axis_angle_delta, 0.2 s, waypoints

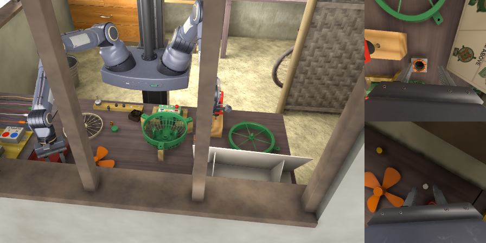R 700 -255 62, 22 14 -97, 55 -84 0, 40. L 465 339 93, 0 0 -100, 100 0 0, 65. Base. Camera 1465 325 1085, -73 -7 -68, -10 99 1

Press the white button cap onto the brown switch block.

right position: 0.0 0.1 0.0; rotation: -0.13 0.51 0.85 0.9
left position: 0.0 0.1 0.0; rotation: 0.89 0.20 0.41 0.5
base: 0.0 0.0 0.0
